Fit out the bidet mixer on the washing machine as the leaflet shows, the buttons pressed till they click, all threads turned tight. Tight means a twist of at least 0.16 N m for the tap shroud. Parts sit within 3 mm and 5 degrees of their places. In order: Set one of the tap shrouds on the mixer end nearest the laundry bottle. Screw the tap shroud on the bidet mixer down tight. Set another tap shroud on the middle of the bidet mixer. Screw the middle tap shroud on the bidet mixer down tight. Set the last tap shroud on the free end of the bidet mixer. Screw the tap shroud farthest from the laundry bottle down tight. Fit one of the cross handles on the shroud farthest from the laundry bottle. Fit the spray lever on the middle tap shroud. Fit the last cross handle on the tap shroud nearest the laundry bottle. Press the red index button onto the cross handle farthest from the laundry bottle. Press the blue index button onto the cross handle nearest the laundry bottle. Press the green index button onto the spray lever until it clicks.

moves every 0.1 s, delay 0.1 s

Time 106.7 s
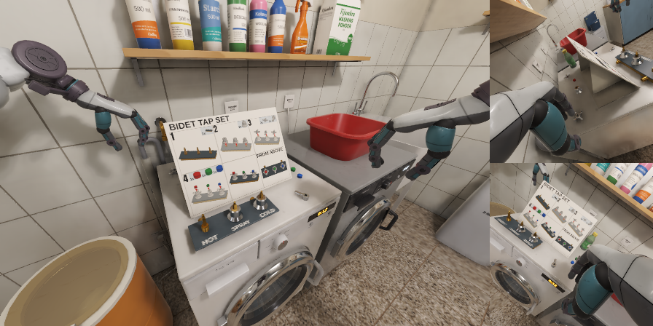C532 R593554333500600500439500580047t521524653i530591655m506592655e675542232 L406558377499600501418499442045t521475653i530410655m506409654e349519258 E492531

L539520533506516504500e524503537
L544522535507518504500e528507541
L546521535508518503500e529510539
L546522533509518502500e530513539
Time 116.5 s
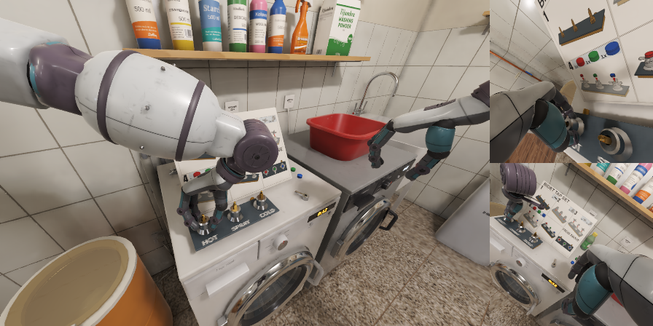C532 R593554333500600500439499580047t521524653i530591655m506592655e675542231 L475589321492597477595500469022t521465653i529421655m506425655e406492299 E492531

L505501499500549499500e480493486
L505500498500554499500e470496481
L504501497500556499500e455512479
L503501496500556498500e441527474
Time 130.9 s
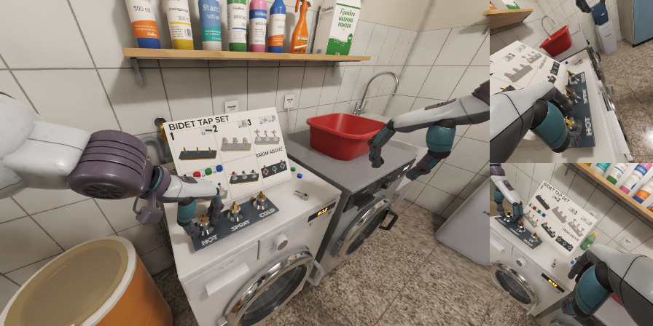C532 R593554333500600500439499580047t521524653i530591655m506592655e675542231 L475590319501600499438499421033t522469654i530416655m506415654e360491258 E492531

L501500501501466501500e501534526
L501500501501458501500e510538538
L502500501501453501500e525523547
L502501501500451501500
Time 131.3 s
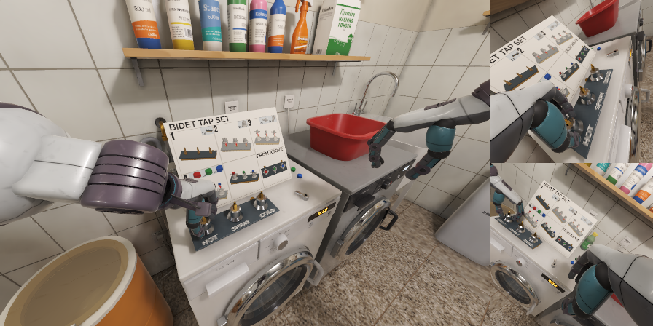C532 R593554333500600500439500580047t521524653i530591655m506592655e675542231 L475589320501600500488500401033t522469654i530416655m506415654e360505268 E492531

L502500501500449501500e553486549
L502501500499446502500e559484548
L501500500499445502500e561480541
L500501500499445503500e556486535
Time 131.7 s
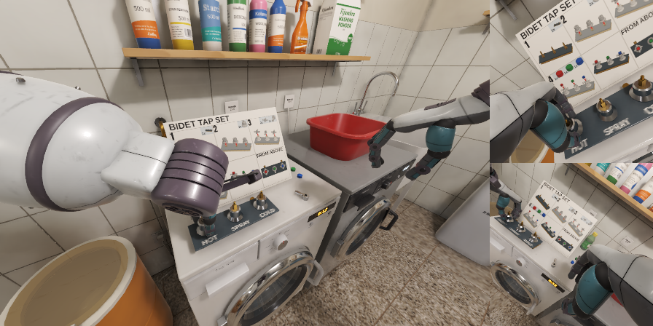C532 R593554333500600500439500580047t521524653i530591655m506592655e675542232 L475590320503600500561498420033t522469654i530416655m506415654e378504287 E492531

L500500500499449503500e548484525
L500501500498457502500e539480514
L499499500498470502500
L499499499498486502500
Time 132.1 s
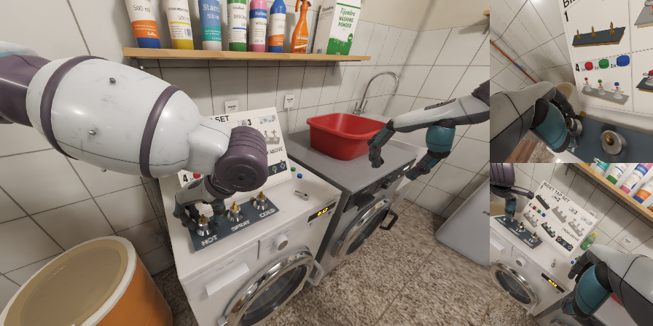C532 R593554333500600500439500580047t521524653i530591655m506592655e675542231 L475589321502600501597499477033t522469654i530416655m506415654e397497297 E492531

L500500499499496501500
hold
hold
L500500499499501500500t500496499i500503500m500503500
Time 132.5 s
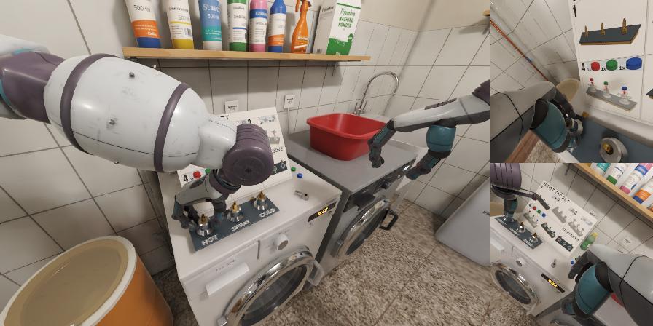C532 R593554333500600500439500580047t521524653i530591655m506592655e675542231 L475589320500600501599500485033t522469654i530416655m506415654e400496298 E492531

Lt500494499i500505500m500504500
L500500500500501500500t500495500i500505500m500504500
L500500500500502500500t500501500i500505500m500504500
L500500500500505500500t500501500i500501500m500499500
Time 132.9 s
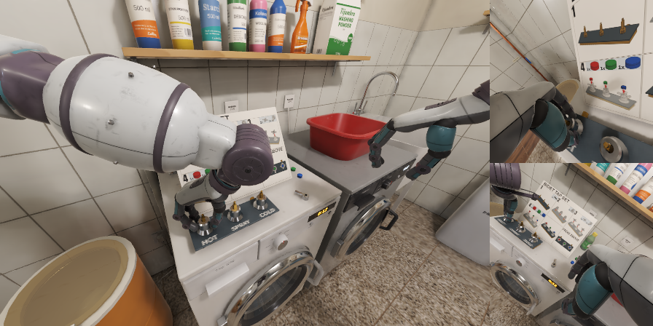C532 R593554333500600500439500580047t521524653i530591655m506592655e675542231 L475589320500600500599500483026t522466653i530419655m506419654e400496298 E492531

L500500500500509500500t500491498i500506498m500502499
L501500500500520500500t501481495i500511496m500504498e492496494
L501500499500531500500t502476493i500515495m500507498
L500500499500543500500e472498482
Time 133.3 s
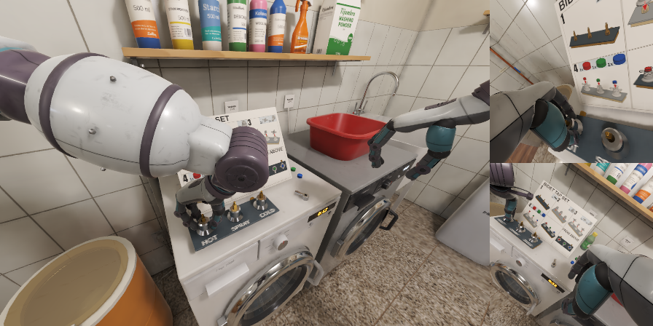C532 R593554333499600500439499580047t521524653i530591655m506592655e675542231 L475590320500600499593500462023t522464653i530421654m506420654e398496297 E492531

L500500499500551499500m501508497
L499500498501555499500e446506464
L499500498501556498500
L499500498500553499500e439518454
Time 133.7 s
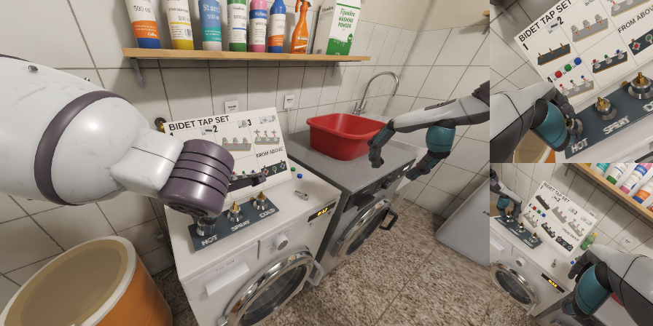C532 R593554333499600500439499580047t521524653i530591655m506592655e675542231 L476590320499600500542500409022t523464653i531422654m506420654e383496287 E492531

L498500499500550499500e445521453
L498500499500546498500
L497500499500541498500e464513460
L497501499499538498500e475503467
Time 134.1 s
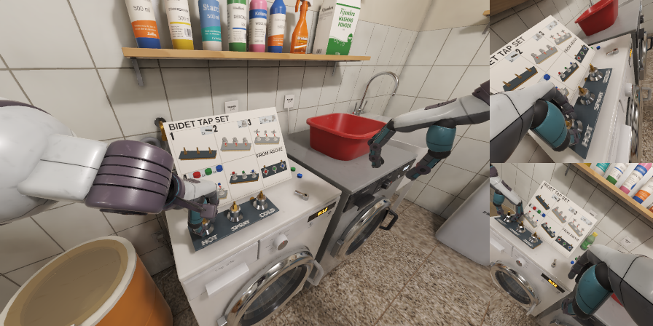C532 R594554333499600500439499580047t521524653i530591655m506592655e675542231 L476589319499600500472500404022t523464653i531422654m506420654e362504270 E492531

L498501500499535498500
L497501500499531498500e489504483
L497501500499529499500
L498501500499528499500e492520497
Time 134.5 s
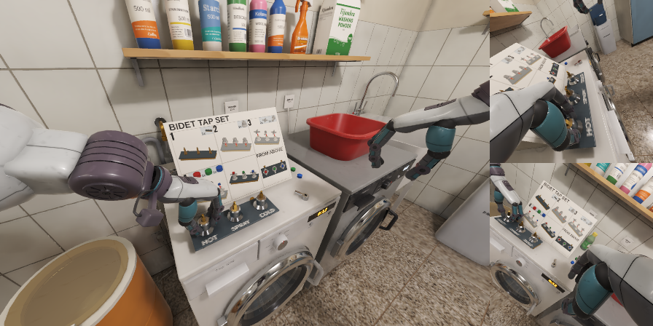C532 R593554333499600500439499580047t521524653i530591655m506592655e675542231 L475589319500600501429500429022t523463653i531421654m506419654e354505260 E492531

L498501501499528499500t499479493e489537502
L498501501499529499500e490544506
L498501501499530500500e495545511
L498501501498532500500
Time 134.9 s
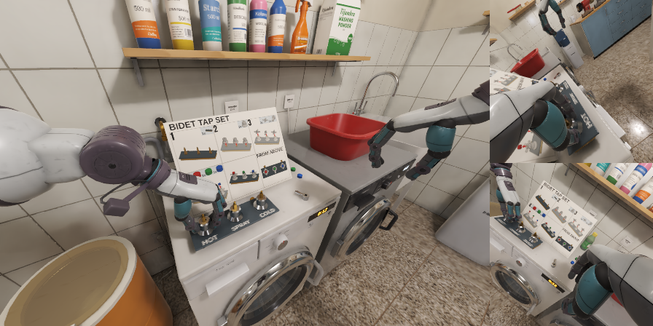C532 R593554333500600500439499580047t521524653i530591655m506592655e675542231 L475589319500600501406501465022t523463653i531421654m506419654e351517260 E492531

L498501501498535500500
L499501501499538500500
L499502501499542501500e520514532
L499502501499548501500
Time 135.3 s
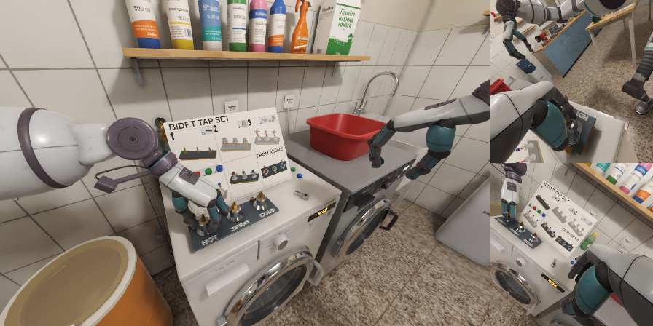C532 R593554333500600500439500580047t521524653i530591655m506592655e675542231 L474589319501600501402501518022t522463653i531421654m506419654e353529267 E492531

L499501501498554502500e535510545
L500501502499556502500e542504547
L501501502499556502500e545499545
L501501501500556502500e545491540
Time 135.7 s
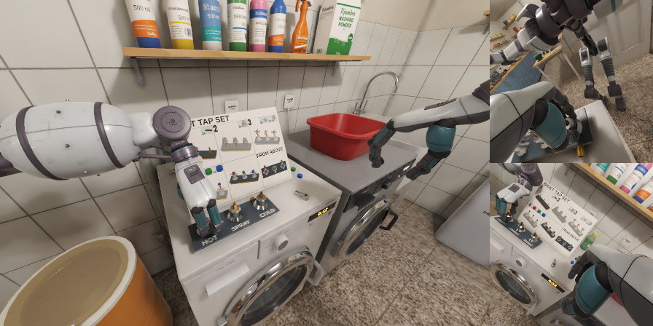C532 R593554333500600500439500580047t521524653i530591655m506592655e675542231 L474590320502600501443500582022t521463653i531422654m506419654e366534284 E492531

L501501501500556502500e545490536
L502501501500557503500e544482531
Re500500501 L502501501500553503500e542461523
L502501500501544502500e537447513
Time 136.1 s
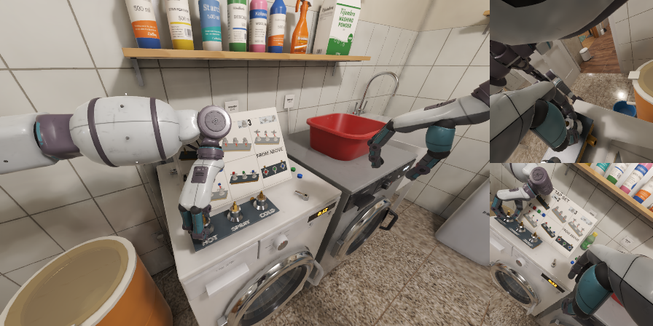C532 R593554333500600500439500580047t521524653i530591655m506592655e675542231 L474590320502600500522500598022t522463653i531423654m506419654e383530298 E492531

L501500499501531502500e529453506
L501500499501516502500
hold
hold
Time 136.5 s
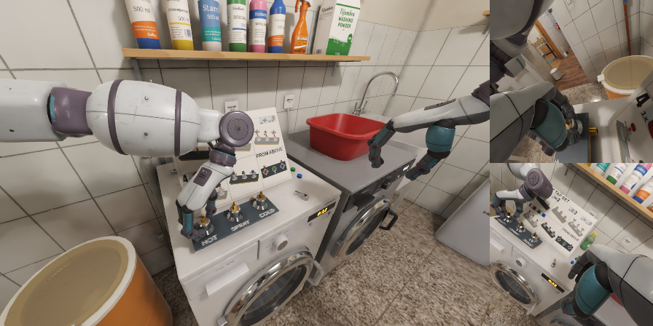C532 R593554333500600500439500580047t521524653i530591655m506592655e675542231 L474590321501600500556500583022t522464653i531423654m506420654e394513302 E492531

hold
Lt500487497i499508498m500505499
L500501499500499500500t500498500i500501500m500501500
L500501499500495500500t500501500i500499500m500499500e498497498
L500501499500489500500e497496497
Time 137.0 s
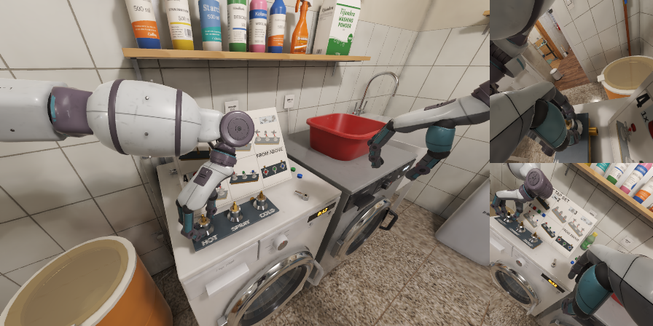C532 R593554333500600500439500580047t521524653i530591655m506592655e675542231 L474590320500600499555500583024t522465653i531422654m506420654e394513302 E492531

L500500499500479500500t500500499i500499500m500498500
L499500499500469500500i500499500m500498500
L498501499500457500500t500502500i500498500m500497500e474502484
L498501499500448500500t501501500m500499500
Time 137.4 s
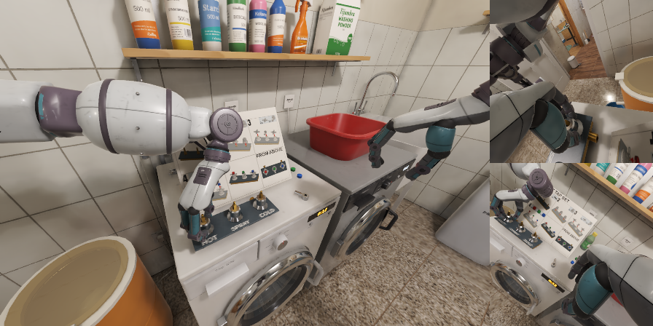C532 R593554333499600500439499580047t521524653i530591655m506592655e675542231 L474590320500600500522500598028t522467653i531420654m506418654e390513299 E492531

L499499499500445499500t501501500e460502471
L499499499500444498500t500501500i500498500e458498465
L499499499500444499500i499497500m500499500e457495460
L500499498500444499500e458495457
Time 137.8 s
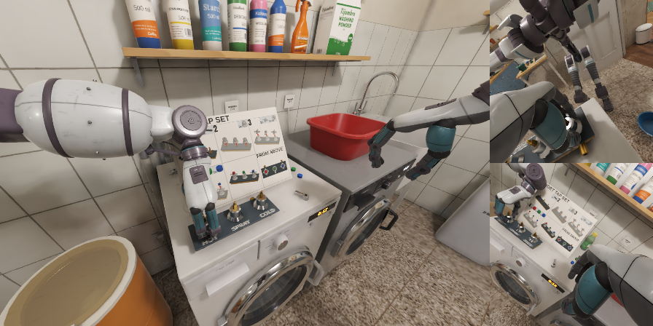C532 R593554333499600500439499580047t521524653i530591655m506592655e675542231 L474590320499600500444499583031t522468653i531418654m506417654e376512288 E492531

L500499499501443498500e462490454
L500499499501445498500e469481454
L500499499501451498500
L501499499501457498500t499500500m500500501e490470467
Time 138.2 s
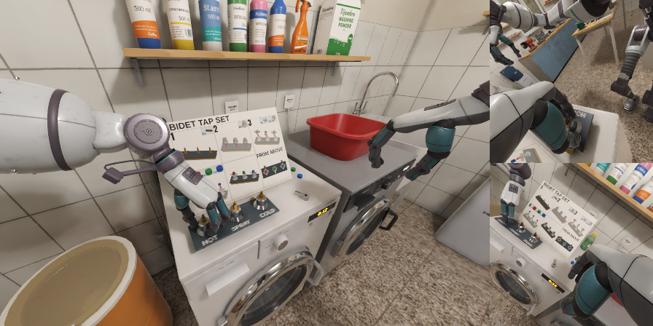C532 R593554333499600500439499580047t521524653i530591655m506592655e675542231 L474590319498600499401499517032t522468653i530416654m506415654e362506271 E492531

L501499500501462498500
L500499500501469499500e511455480
L500499500501476500500e513462487
L500499500501479500500e505482491
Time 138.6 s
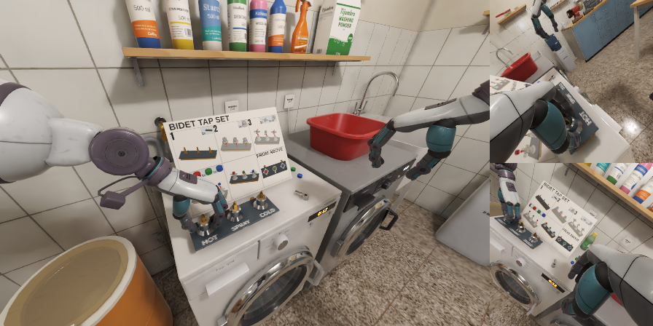C532 R593554333499600500439499580047t521524653i530591655m506592655e675542231 L475590319500600499406500466033t521469653i530416654m506415655e361491260 E492531

L500500500501479500500e498497494
L500500500501479500500e497501496
L501500500501478500500e495506499
L501499500501476500500e493517503
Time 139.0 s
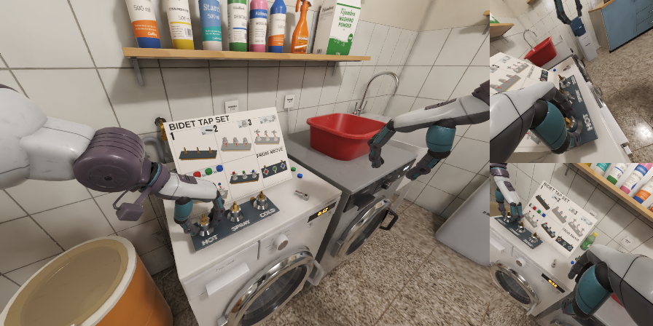C532 R593554333500600500439500580047t521524653i530591655m506592655e675542231 L475590319500600499421500439033t521469653i530416654m506415655e362487257 E492531

L501499500501475500500e490524506
L501500500501475500500e492528511
L501500501500471500500e496531518
L501500502500462501500e504535531
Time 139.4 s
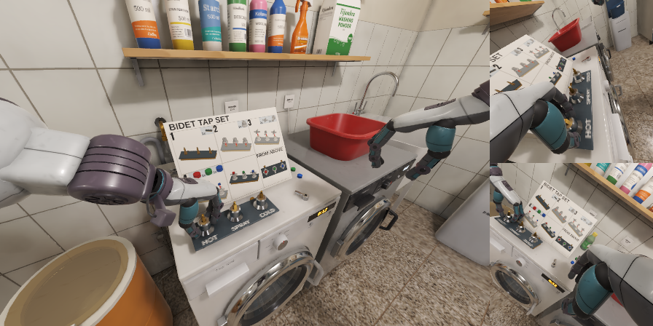C532 R593554333500600500439500580047t521524653i530591655m506592655e675542231 L475590319501600500449500414033t521469653i530416654m506415655e359496260 E492531

L501501501500455501500e515534542
L501501501501452501500
L502501501500450501500
L502499501500448502500e556487550
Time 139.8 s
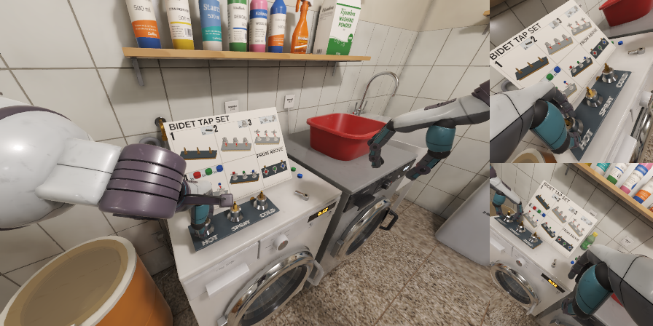C532 R593554333500600500439500580047t521524653i530591655m506592655e676542231 L475590320502600500513499401033t521469653i530416654m506415655e364507275 E492531

L501500500499446503500e561482546
L500500500499445503500e561482539
L500500501499445503500e553488532
L500501500499452502500e545482520
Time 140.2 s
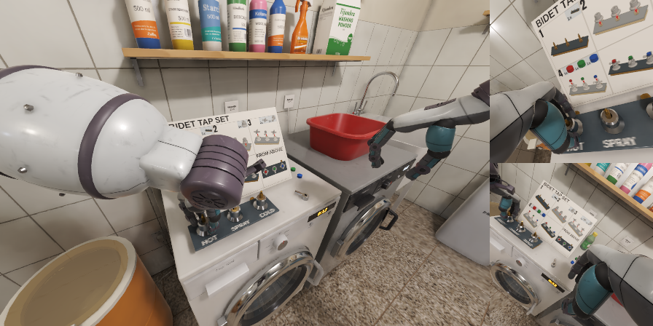C532 R593554333500600500439500580047t521524653i530591655m506592655e675542231 L475590320502600501580498441033t521469653i530416654m506415655e386502292 E492531

L500501500498461502500e533480511
L500499499498476502500
hold
hold
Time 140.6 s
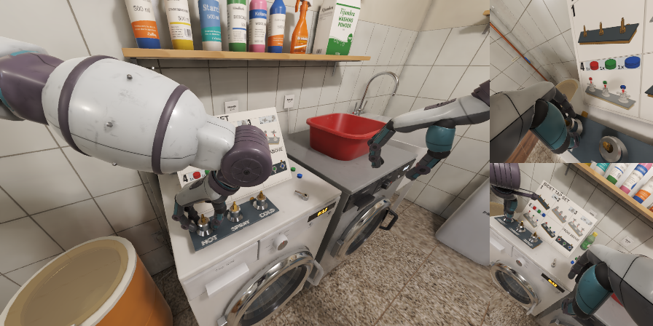C532 R593554333500600500439500580047t521524653i530591655m506592655e675542231 L475590320501600500599499485033t521469653i530416654m506415655e399496298 E492531

L499500500
hold
Lt500498500i499502500m500504499
Lt500496500i499504500m500506499
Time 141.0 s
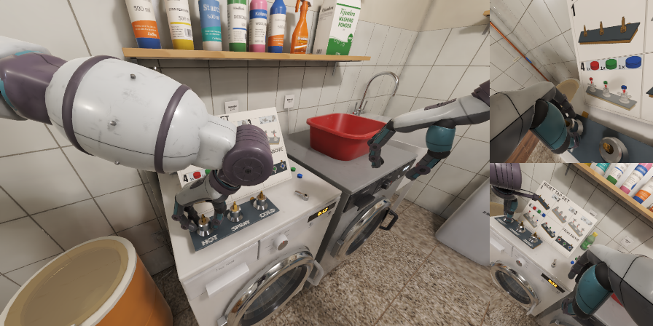C532 R593554333500600500439500580047t521524653i530591655m506592655e675542231 L475590320500600500599500484033t521468653i530416654m506415655e400496298 E492531

L500500500500501500500i500504500m500505500
Lt500501500i500505500m500504500
L500500500500502500500t500499500i500501500m501500500
L500500500500506500500t501489498i500506499m500503499
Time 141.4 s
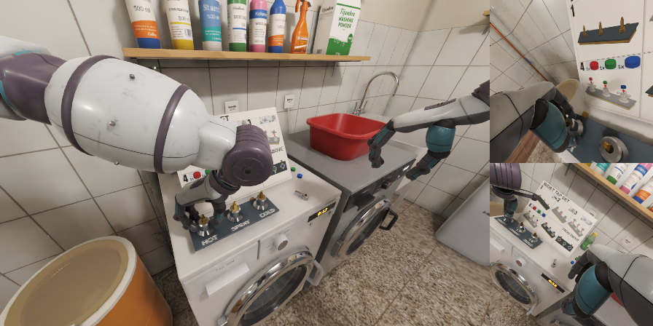C532 R593554333500600500439500580047t521524653i530591655m506592655e675542231 L475590320500600500599500483027t521467653i530420655m506420655e400496298 E492531

L500500500500513500500t502480495i500511497m500505498
L500500500501523500500t502476493i500514495m500507497
L500501499501534500500e480499488
L500501499500546499500t501476493i499514496m501510497e468497478
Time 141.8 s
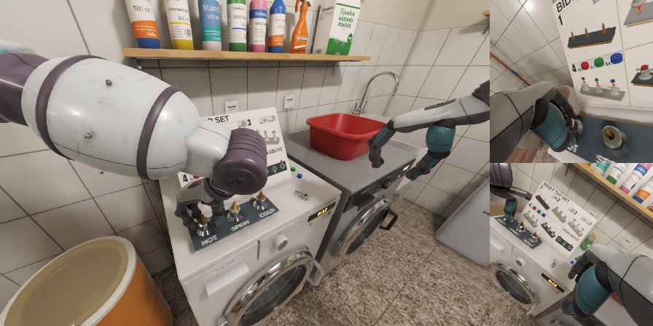C532 R593554333499600500439499580047t521524653i530591655m506592655e675542231 L475590320500600500591500458023t522464653i530422654m505420654e397496297 E492531

L500500499500553499500i499513496
L499500499500556499500e446511463
L498501499500555499500e439515456
L498501499500552498500
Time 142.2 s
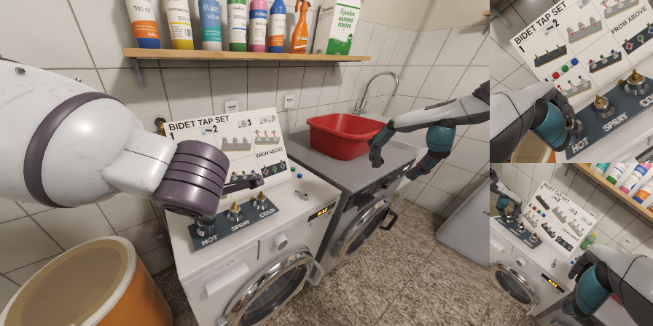C532 R593554333499600500439499580047t521524653i530591655m506592655e675542231 L475590320499600499536500407022t522465653i530423654m505421655e381497286 E492531

L498501499500549498500e446523453
L497501499500545498500
L497501500500540498500e469510463
L497501500499537498500e479502470
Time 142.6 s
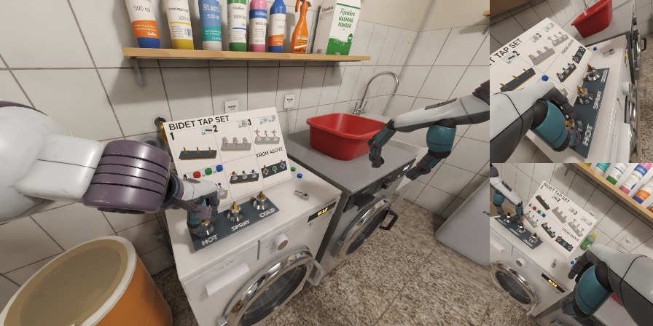C532 R593554333499600500439499580047t521524653i530591655m506592655e675542231 L476590319499600500468500405022t523464653i530422654m506421655e361504269 E492531

L497501500499534498500
L497502500499530499500
L497502501499528499500
L498502501499528499500e491522498
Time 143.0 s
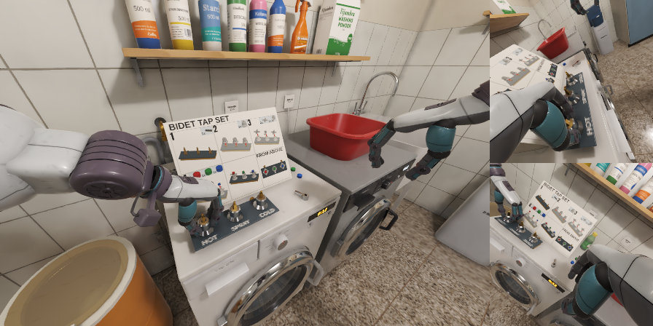C532 R593554333499600500439499580047t521524653i530591655m506592655e675542231 L475590319499600501427500431022t523464653i530421654m505420655e354505260 E492531

L498502501499529499500e490537503
L498502501498530499500e492544508
L498502501498531500500t498477493m501510496e497544513
L498502501498532500500
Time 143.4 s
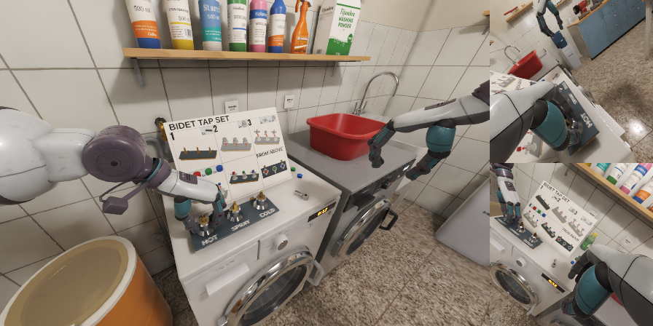C532 R593554333500600500439499580047t521524653i530591655m506592655e675542231 L475590319500600501405501468022t524464653i530421654m505420655e351518260 E492531

L498502501499536500500
L499502501499539500500
L499502501498544501500e523513535
L499502502499550502500
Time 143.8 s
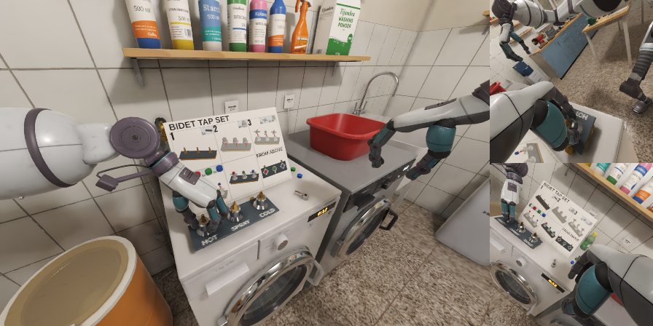C532 R593554333500600500439499580047t521524653i530591655m506592655e675542231 L474590319501600501402501522022t522463653i530421654m505420655e353530269 E492531

L500502502499555502500e539507547
L500502501499556502500e544503547
L500502501499557502500e546497544
L499502501499557502500e547491540
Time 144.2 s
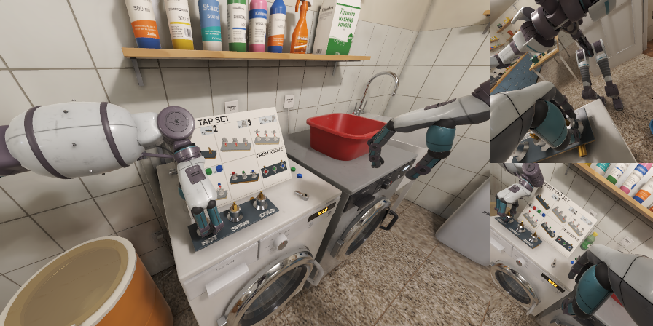C532 R593554333500600500439500580047t521524653i530591655m506592655e675542231 L474590320502600501448500585021t525463653i530421654m505421654e367534285 E492531

L500502501500557503500t494478492i499515495e545490535
L501502502500557503500e544475529
Re500500500 L502502502500551503500t489480492m502510496e541455520
L504501501501542502500t494481494m501509497e538446512
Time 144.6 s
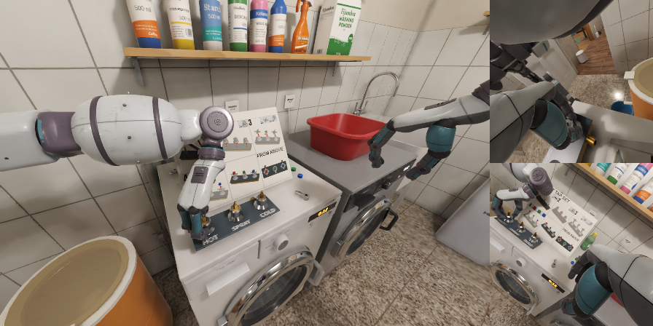C532 R594554333500600500439500580047t521524653i530591655m506592655e676542231 L474590320502600499526500596015t531459652i529426653m505421654e385528299 E492531

L505501500501528502500e527459506
L505500499e515479503
L504500499501504501500
hold
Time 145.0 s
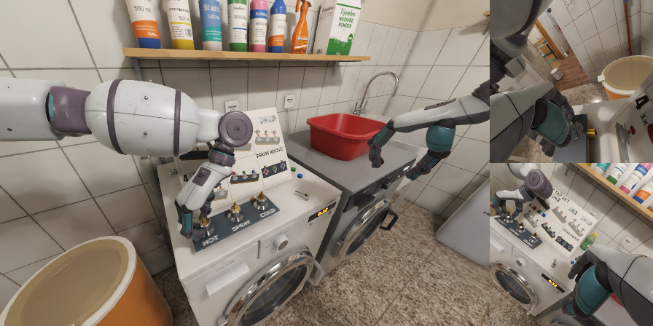C532 R593554333500600500439500580047t521524653i530591655m506592655e675542231 L473590320501600499556501583010t534454651i529427653m505421654e394513301 E492531

Lt495488495m501508497
Lt494491497i500506498m501506498
Lt492504500i500496500m501499499
Lt490517502i500486502m501491500
Lt489520503i500484502m500490501
